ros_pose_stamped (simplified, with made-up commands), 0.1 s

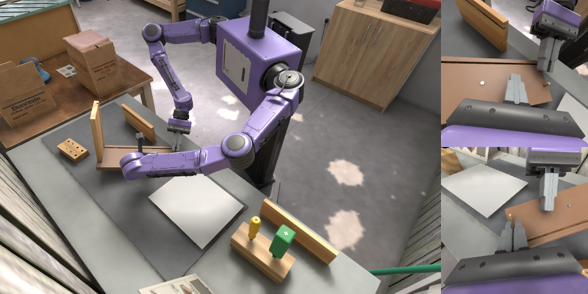R 429 62 812, 50 69 -51, 86 -48 19, 7. L 520 67 822, -45 -63 -63, -81 58 -1, 0. Base. Camera 644 773 1624, -35 -58 -74, -87 48 4
right_pose: {position: {x: 0.4292, y: 0.0624, z: 0.8118}, orientation: {x: -0.727, y: -0.479, z: -0.461, w: 0.174}}
right_gripper: {position: 0.0066}
left_pose: {position: {x: 0.5203, y: 0.0670, z: 0.8223}, orientation: {x: 0.412, y: -0.805, z: 0.199, w: 0.379}}
left_gripper: {position: 0.0000}
base: {forward: 0.0000, left: 0.0000, turn_left: 0.000}

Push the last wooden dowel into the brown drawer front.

right_pose: {position: {x: 0.4302, y: 0.0623, z: 0.8109}, orientation: {x: -0.727, y: -0.480, z: -0.459, w: 0.173}}
right_gripper: {position: 0.0117}
left_pose: {position: {x: 0.5216, y: 0.0679, z: 0.8154}, orientation: {x: 0.414, y: -0.806, z: 0.193, w: 0.376}}
base: {forward: 0.0000, left: 0.0000, turn_left: -0.001}
